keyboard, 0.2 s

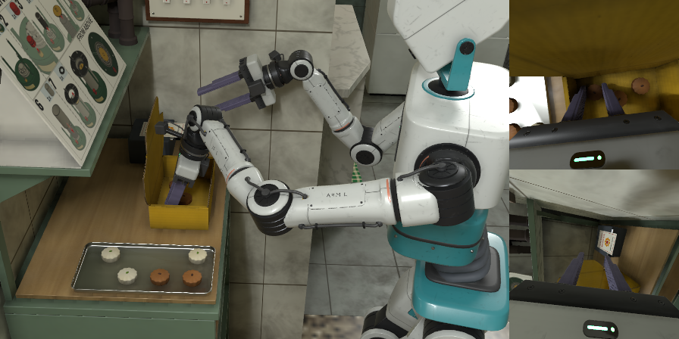R -99 773 1484, -91 42 2, 42 91 0, 50. L -176 928 1231, -35 94 1, 2 0 100, 39. Base. Camera 964, 2 55 83, 100 -3 0

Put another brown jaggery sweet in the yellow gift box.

L> f1 z15
